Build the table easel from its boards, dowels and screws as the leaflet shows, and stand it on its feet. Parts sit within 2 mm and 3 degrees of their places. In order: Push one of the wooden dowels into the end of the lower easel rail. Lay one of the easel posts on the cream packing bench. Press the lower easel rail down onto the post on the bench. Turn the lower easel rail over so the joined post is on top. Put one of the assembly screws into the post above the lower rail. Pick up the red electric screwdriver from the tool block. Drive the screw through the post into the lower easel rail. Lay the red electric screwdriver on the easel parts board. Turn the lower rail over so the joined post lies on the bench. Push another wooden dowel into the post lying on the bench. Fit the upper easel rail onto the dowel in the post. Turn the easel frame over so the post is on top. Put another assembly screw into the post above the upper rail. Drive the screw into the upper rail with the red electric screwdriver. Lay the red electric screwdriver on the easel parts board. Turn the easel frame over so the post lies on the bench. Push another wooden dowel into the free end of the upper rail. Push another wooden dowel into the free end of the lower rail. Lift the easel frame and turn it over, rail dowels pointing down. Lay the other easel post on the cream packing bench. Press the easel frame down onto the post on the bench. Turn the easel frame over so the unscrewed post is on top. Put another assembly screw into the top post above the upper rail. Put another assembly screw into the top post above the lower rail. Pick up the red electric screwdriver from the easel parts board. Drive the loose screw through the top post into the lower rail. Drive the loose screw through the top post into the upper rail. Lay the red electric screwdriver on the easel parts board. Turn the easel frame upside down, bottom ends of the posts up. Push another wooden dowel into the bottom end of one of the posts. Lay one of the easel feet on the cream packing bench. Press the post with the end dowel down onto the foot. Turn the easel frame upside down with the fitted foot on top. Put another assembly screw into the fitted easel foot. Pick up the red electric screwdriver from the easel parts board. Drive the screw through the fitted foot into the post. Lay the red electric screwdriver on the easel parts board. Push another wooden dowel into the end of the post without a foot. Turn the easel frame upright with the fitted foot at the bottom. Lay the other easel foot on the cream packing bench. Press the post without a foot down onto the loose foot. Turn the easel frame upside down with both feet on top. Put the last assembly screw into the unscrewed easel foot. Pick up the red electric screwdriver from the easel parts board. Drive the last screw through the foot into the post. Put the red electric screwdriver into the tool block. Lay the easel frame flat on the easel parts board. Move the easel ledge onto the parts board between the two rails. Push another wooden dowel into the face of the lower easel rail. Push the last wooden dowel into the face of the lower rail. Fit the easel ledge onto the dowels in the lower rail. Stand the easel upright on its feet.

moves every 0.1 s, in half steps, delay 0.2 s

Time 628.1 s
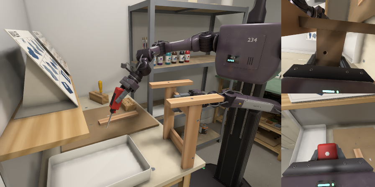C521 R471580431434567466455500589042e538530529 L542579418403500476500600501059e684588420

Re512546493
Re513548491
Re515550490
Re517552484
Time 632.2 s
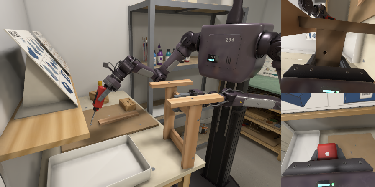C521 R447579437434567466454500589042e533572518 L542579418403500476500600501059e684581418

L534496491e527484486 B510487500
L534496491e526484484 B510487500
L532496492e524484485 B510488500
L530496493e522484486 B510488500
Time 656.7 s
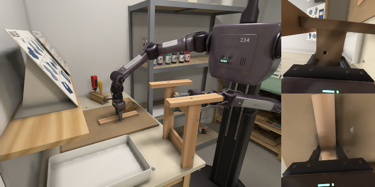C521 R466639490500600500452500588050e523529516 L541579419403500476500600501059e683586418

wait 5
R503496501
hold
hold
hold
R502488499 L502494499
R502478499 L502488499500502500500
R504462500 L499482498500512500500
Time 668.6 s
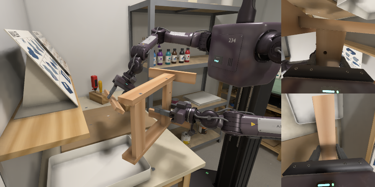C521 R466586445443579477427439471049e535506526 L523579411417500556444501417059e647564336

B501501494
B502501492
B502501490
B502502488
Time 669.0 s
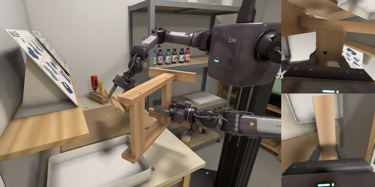C521 R466586447443579478426438472049e536506528 L523579413418500557443501418059e645564336

B503502486
B503502485
B503502484
B503502484
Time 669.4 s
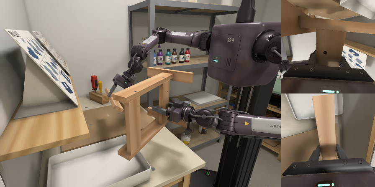C521 R465586453442579480425439475049e538506531 L520579416420500560440501420059e639564334

B503502484
B503502483
B503502483
B503502485
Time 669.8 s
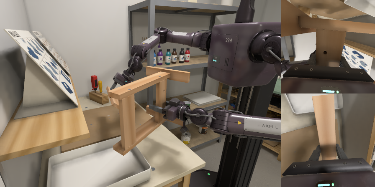C521 R464586460441579483424439479049e541506534 L518579421423500564436501423059e632564333

B503502486
B502502487
B502501489
B502501491
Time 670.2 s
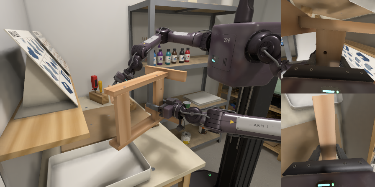C521 R464586467440579486423439482049e544506537 L515579425426500567433501426059e626564332

B501501493
B500501496
B500500498
hold
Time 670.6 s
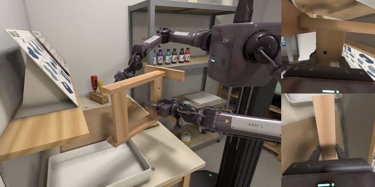C521 R464586471440579487423439484049e546506539 L514579428428500569431501428059e623564332

hold
B501500499
B501500498
B501500497
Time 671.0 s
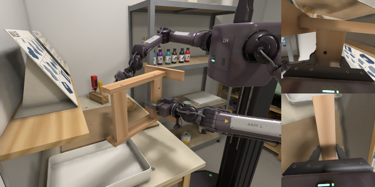C521 R464586471440579487423438484049e546506539 L514579428428500569431501428059e623564332

B500501497
B500501497
B501501496
B501500495
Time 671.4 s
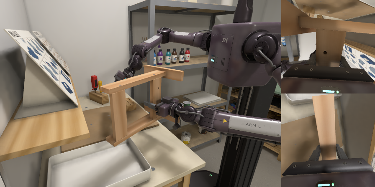C521 R463586472440579488422439485049e547506540 L514579429429500570430501429059e621564332

B501500495
B501501494
B501501494
B501501494
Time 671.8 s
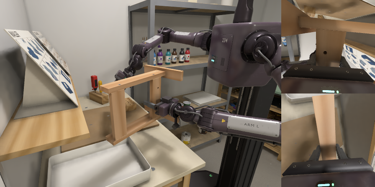C521 R464586474440579489422439486049e548506541 L513579430430500571429501430059e619564332

B501501493
B502501492
B502501492
B501501492
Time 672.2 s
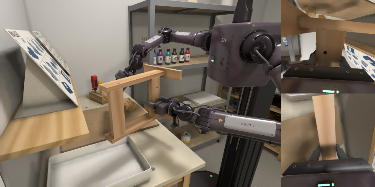C521 R464586477439579490422439488049e549506542 L512579432431500573427501431059e616564332

B501501492
B502501492
B502501492
B501501492
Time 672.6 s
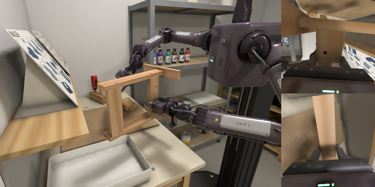C521 R464586481439579491422439490049e551506543 L511579435433500574426501433059e613564332

B501501491
B502501491
B502501491
B502501491
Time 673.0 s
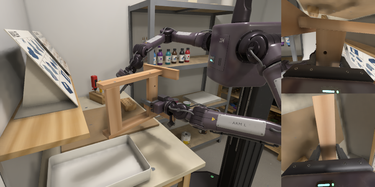C521 R464586485439579493422439492049e553506545 L511579437435500576424501435059e609564332

B502501491
B501501492
B501501492
B502501492
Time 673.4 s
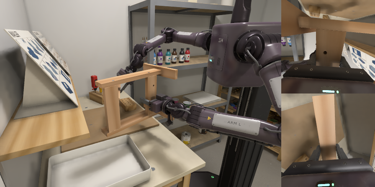C521 R465586489439579495421439494049e555506547 L509579440437500578422501437059e605564332

B502501492
B501501492
B501501492
B501501493
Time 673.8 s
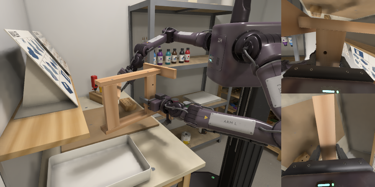C521 R465586493439579496421439496049e557506548 L509579443439500579421501439059e602564332

B501501493
B501501493
B502501494
B501501495
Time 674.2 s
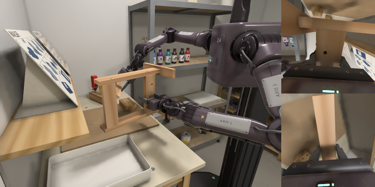C521 R466586496439579498421439498049e559506549 L508579445441500581419501441059e599564332

B501501495
B501501495
L504494500498500505500 B501500496
B500500497
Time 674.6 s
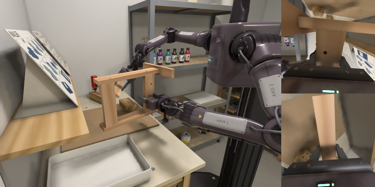C521 R466586498439579499421439499049e560506550 L508579447442500582418501442059e597564332

B500500497
hold
B501500498
hold
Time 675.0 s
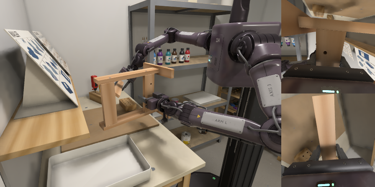C521 R467586500439579499421439500049e561506551 L508579448443500582418501443059e596564333

hold
B501501493
B504503477
B507505462
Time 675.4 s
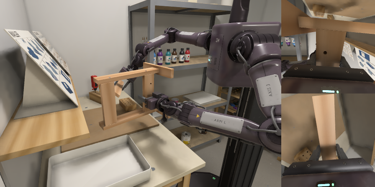C521 R466586501439579500421439500049e561506551 L507579448443500582418501443059e594564333

B508506456
B507505463
B504502480
hold
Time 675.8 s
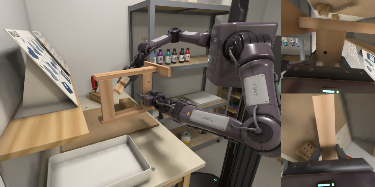C521 R471586517439579506422439509049e571506556 L506579460453500588412501453059e578564336

hold
hold
L502494499
hold
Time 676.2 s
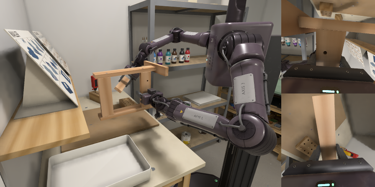C521 R472586519439579508422438511049e572505557 L506579462455500589411501455059e577564336

hold
hold
hold
hold
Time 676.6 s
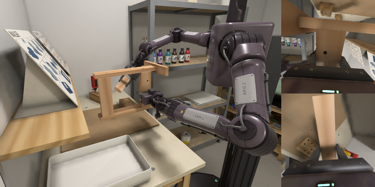C521 R472586519439579508422439511049e572506557 L505579462455500589411501455059e577564336

R504498500 L504496498
R503508501e495512496 L502506499e496512505
R503524501e495528496 L503522501e496530505
R504540498e495542496 L503536501e496542505
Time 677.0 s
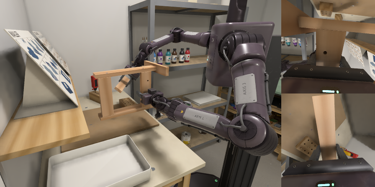C521 R472586519439579508422438511049e572506557 L506579462455500589411501455059e577565336

R504546498e494548497 L503544501e497546504
R504546500e496548497 L502544499e497544504
R504540500e496544497 L504538500e496542502
R504534500e496542497 L504532500e496540502
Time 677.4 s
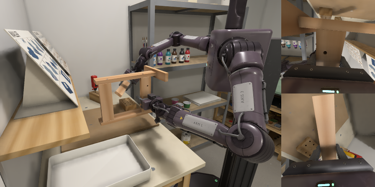C521 R472596519439579508422439511049e572516557 L505589462455500589411501455059e577575337

R504534498e495540496 L504530498e496540502
R503528501e496536497 L502524499e494538501
R503512501e498524496 L502510499e493526499
Le494510501
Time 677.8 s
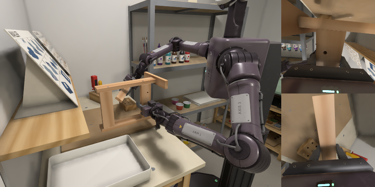C521 R472605519439579508422439511049e572525557 L506598462455500589411501455059e577583337

L504492500
hold
hold
hold
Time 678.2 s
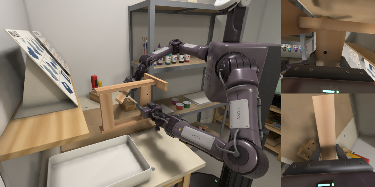C521 R472606519439579508422438511049e572525557 L506599462455500589411501455059e577584336

hold
hold
R504486498 L504490500
R502470499 L504484500497500506500
R501444502501500502500 L504480503490500512500
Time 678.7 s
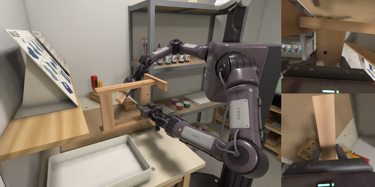C521 R472606519439579508422439511049e572525557 L505599462455500589411501455059e577584336

R501422502 L505480509483500520500
R498404501499500503500 L507488514473500530500
R496394502500502504500e509458495 L509496518466502538500
R497388504e506454490 L509496522463504542500
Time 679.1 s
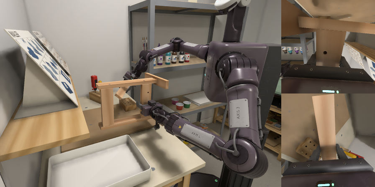C521 R471592520438578508422438510049e574520557 L506596464454504589411488455059e575583336

R498388501502500504500e505456488 L509496522461504543500
R498388501 L509494522461504543500
R499388503502500504500 L509494522461506541500
R498388501 L511494521460510539500
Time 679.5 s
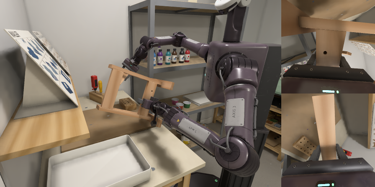C521 R470569520436577508424436510049e576510556 L507596468453517587420449467059e569583338

R496390502500502504500 L511494521461512538500
R498400501e499460476 L509500522461512538500
R500414500e499462476 L511506521460512535500
R500438500501500502500 L511508521458510527500
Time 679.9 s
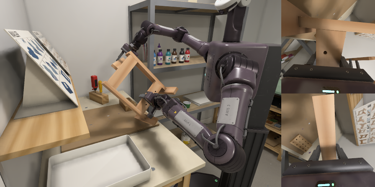C521 R469545521435575509426434511049e577501552 L508597473453532582438421495059e561584343

R502462499 L511510521458508520500
R503482501501500502500 L511508521463502506500e449508565
L511506517466496495500e439502582
L508498511472492494500e444496583
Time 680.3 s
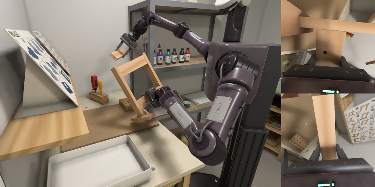C521 R468533521434575509426434511049e577497549 L510601478452552571454416530059e551585355

L505496506481492494500e460494571
L506494503489494492500e472494558
L507494501492494493500e475492551
L507492501492494493500e473486552
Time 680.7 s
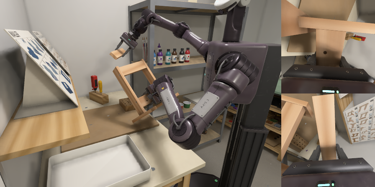C521 R468533521434575509426433511049e577497550 L511603481452568555447427544059e541585373

L511490508492494493500e453454545
L511492508491494491500e424398524
L508496503487492489500e417358523
L504498500484488486500e434350537
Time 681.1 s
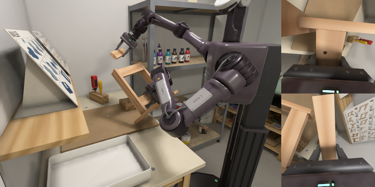C521 R468533521434575509426433511049e577497549 L512603483454576546440435548059e529573384

L508496503481486485500e457364552
L509494504482482482500e479380559
L511496508483470477500e493398565
Re491504496 L510496511486460478500e508414568
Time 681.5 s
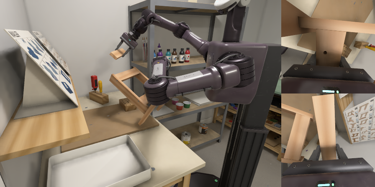C521 R468534521434575509426433511049e577497550 L513605484462588528427453550059e519543397

L510498511490454481500e516432564
L510502511495452482500e517448550
L509508509499450485500e518458543
L510514511502450486500e518468538
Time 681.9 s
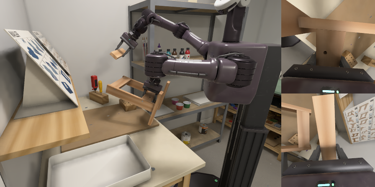C521 R468533521434575509426433511049e577498550 L516607486477597506406476525059e522528412

L510518511502450487500e517474532
L511522512503452489500e515486528
L508524511504454491500e512492523
L509532509505462493500e508506519
